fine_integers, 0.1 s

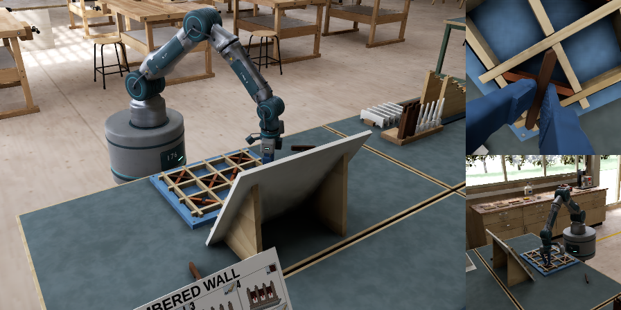R 621 19 50, -1 2 -100, -37 93 2, 11. Base. Camera 1267 -1145 825, -50 72 -47, 82 57 0
62077,1916,5003,5951,-30821,-332,1058,0,0,0

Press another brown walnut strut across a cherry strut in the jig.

62004,1929,4964,5952,-30821,-340,0,-1,-13,0
